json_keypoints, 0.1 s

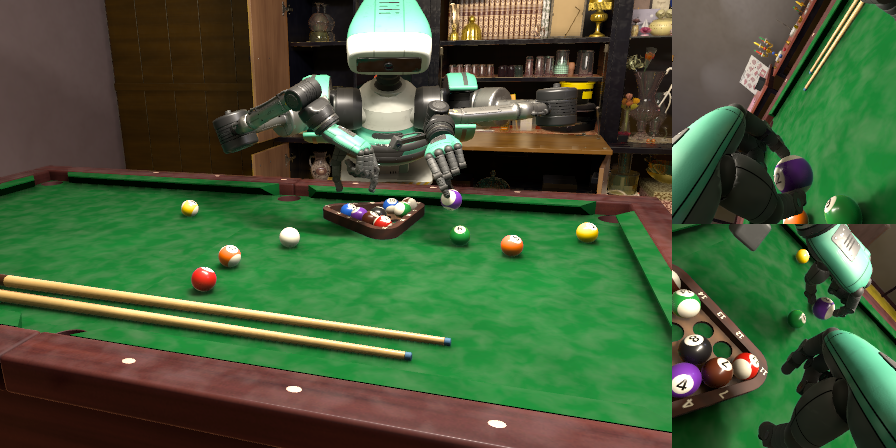R 622 -79 115, 1 1 -100, 14 99 1, 36, tips 15 12 124, 16 82 126, 7 44 74, -9 41 66, -21 39 60. L 680 111 112, 46 28 -84, -88 29 -38, 22, tips 15 -20 124, 16 -70 125, 7 -45 63, -11 -42 56, -22 -42 51. Base. Camera 1824 -43 396, -95 -6 -29, -6 100 -2
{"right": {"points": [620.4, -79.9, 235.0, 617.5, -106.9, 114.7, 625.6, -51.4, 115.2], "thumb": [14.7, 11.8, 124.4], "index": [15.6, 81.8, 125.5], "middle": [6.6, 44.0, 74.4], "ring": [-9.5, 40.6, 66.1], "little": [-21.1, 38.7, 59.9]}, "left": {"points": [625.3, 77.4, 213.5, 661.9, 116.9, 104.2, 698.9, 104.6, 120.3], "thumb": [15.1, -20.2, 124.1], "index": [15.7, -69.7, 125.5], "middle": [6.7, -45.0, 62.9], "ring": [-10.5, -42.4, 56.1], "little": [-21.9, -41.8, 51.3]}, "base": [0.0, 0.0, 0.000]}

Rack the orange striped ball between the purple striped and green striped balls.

{"right": {"points": [645.0, -118.0, 227.4, 639.2, -141.9, 106.7, 655.7, -88.8, 108.2], "thumb": [14.8, 11.3, 124.4], "index": [15.6, 82.0, 125.6], "middle": [6.6, 44.0, 74.5], "ring": [-9.5, 40.7, 65.7], "little": [-20.9, 38.7, 59.8]}, "left": {"points": [604.8, 63.7, 209.0, 650.2, 98.3, 102.6, 673.2, 89.0, 112.8], "thumb": [16.1, -34.7, 121.2], "index": [17.2, -56.0, 122.3], "ring": [-10.7, -42.6, 55.8], "little": [-21.4, -41.3, 51.6]}, "base": [0.0, 0.1, 0.000]}
